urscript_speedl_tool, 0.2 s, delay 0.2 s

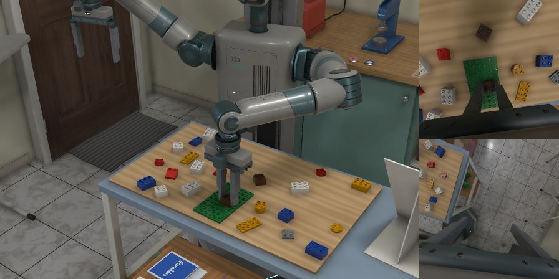R -392 739 1779, 0 100 0, -91 0 41, 128. L 23 976 1291, 0 100 0, 78 0 -63, 30. Base. Camera 1009, -2 52 86, 100 3 0

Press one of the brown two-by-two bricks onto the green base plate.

speedl(in_tool([-0.002, 0.000, 0.000, 0.00, 0.00, 0.00]), a=5) # right
rq_move(0) # right
speedl(in_tool([0.001, 0.001, -0.008, 0.00, -0.01, 0.00]), a=5) # left
rq_move(155) # left
set_base([0.000, 0.000, 0.00])
